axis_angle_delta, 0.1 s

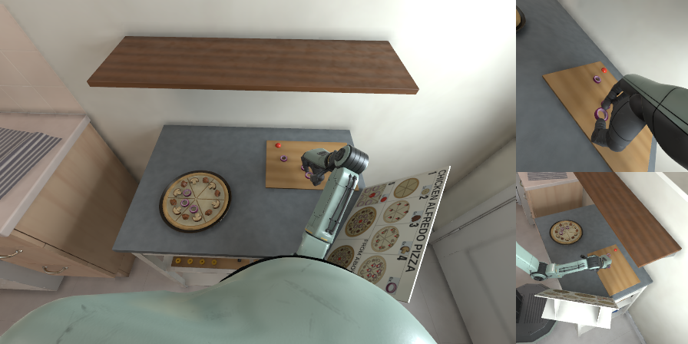R 642 76 53, 0 0 -100, 71 70 0, 12, tips 22 34 128, 24 77 131, 8 52 80, -13 50 71. Base. Head 26 54. Camera 97 32 772, 53 26 -81, 44 -90 0

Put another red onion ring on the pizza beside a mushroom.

position: -2.7 3.0 0.4; rotation: -0.06 0.15 -0.99 2.8; gripper: 0.9; thumb: 0.0 0.1 -0.1; index: 0.0 -0.3 -0.1; middle: 0.0 0.0 0.0; ring: 0.0 0.0 0.1
base: 0.0 0.0 0.0
